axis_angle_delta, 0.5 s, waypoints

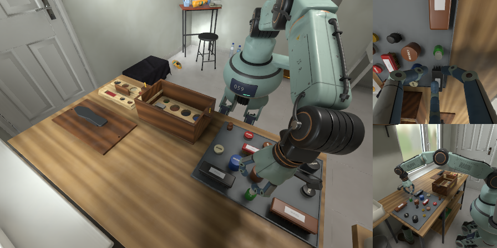R 599 197 109, -6 -17 -98, 87 -50 3, 32, tips 0 -24 146, 20 12 146, -21 12 147. Base. Camera 888 145 561, -59 -36 -72, -53 85 1

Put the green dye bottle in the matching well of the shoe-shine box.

position: 0.7 1.7 -2.3; rotation: 0.29 0.00 -0.96 1.1; gripper: 3.2; thumb: 0.0 0.0 0.0; index: 0.0 0.0 0.0; middle: 0.0 -0.1 0.0
base: 0.0 0.0 0.0
